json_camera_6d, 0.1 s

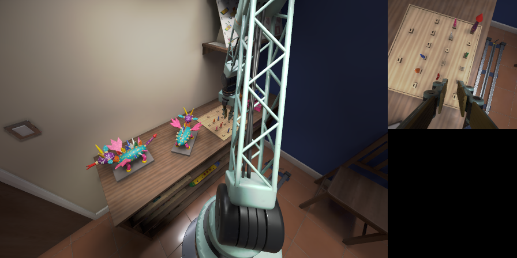R 271 -101 1038, 16 60 78, 75 44 -49, 26. Camera 833, 0 -71 -70
{"arm": {"position": [0.271, -0.101, 1.038], "rotation": [0.637, -0.670, 0.383, 0.754, 0.437, -0.490], "gripper": 0.026}}

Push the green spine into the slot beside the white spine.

{"arm": {"position": [0.315, -0.099, 1.070], "rotation": [0.670, -0.663, 0.335, 0.720, 0.470, -0.511], "gripper": 0.026}}
